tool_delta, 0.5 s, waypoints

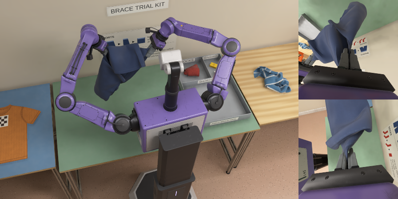R 5 1252 1262, -54 83 -15, -27 0 96, 8. L -229 1183 1206, 21 91 37, -87 0 49, 7. Base. Camera 1770, 1 80 60, 100 -1 0

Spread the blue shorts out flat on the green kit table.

R520499478500501500501 L530506546509473516497 B499500500
